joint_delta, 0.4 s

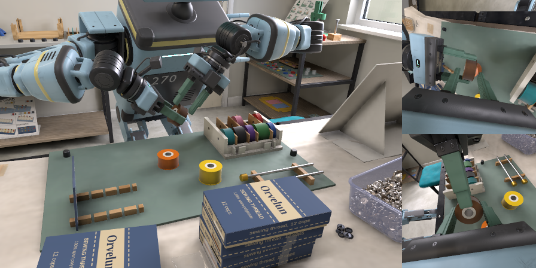R joints 108 71 -67 130 -68 51 -30, 434 -156 126, 13 77 -62, 99 -16 0, 55. L joints 134 13 -87 100 108 -56 76, 439 -133 151, -10 -61 -79, 12 78 -62, 41. Torso joints 266. Base. Camera 1150 -496 454, -78 45 -44, 49 87 2

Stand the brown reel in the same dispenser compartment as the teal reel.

R500500500500500500500493 L500500500501499501502493 B500500500
